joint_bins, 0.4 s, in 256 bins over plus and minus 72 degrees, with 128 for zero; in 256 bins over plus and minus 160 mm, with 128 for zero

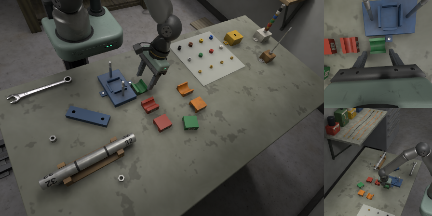R joints -25 23 -2 113 -19 52 125, 463 118 44, 1 -29 -96, -100 -3 0, 66. Torso joints 499. Camera 861 -184 631, -37 41 -83, 54 82 17

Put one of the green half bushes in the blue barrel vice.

128 131 127 131 127 123 129 152 128
